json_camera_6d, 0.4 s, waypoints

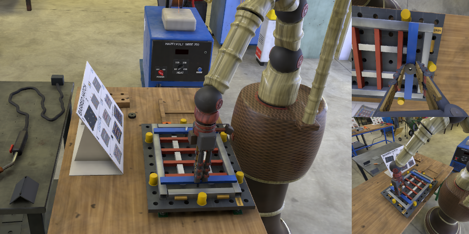R 78 185 1294, -7 85 52, 24 52 -82, 34. Base. Camera 933, 7 -85 -52
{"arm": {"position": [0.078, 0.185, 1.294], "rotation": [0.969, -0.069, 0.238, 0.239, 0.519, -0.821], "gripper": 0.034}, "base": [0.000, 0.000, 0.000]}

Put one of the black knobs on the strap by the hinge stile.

{"arm": {"position": [0.080, 0.184, 1.295], "rotation": [0.815, 0.345, -0.466, -0.576, 0.396, -0.715], "gripper": 0.000}, "base": [0.000, 0.000, 0.000]}
